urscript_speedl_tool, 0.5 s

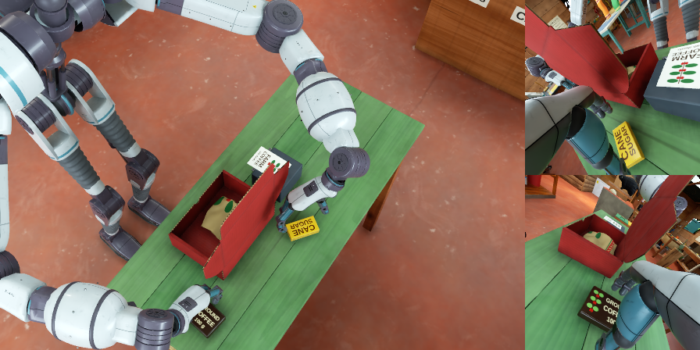R -174 1510 425, 2 100 2, 67 -3 74, 99, tips 21 -2 153, 30 118 155, 5 118 155. L 126 1485 698, 4 99 -14, 94 1 34, 114, tips 21 9 153, 30 -125 155, 6 -125 154. Base. Camera 1565, 0 87 49, 100 0 0

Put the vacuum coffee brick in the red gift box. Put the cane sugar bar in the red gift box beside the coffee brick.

speedl(in_tool([-0.004, 0.000, 0.019, 0.00, 0.00, 0.00]), a=5) # right
rq_move(43) # right
set_thumb([0.000, 0.000, 0.000]) # right
set_index([0.000, 0.000, 0.000]) # right
set_middle([0.000, 0.000, 0.000]) # right
speedl(in_tool([0.003, -0.001, 0.025, 0.00, 0.00, -0.01]), a=5) # left
rq_move(11) # left
set_thumb([0.000, 0.000, 0.000]) # left
set_index([0.000, 0.000, 0.000]) # left
set_middle([0.000, 0.000, 0.000]) # left
set_base([0.000, 0.000, 0.000])
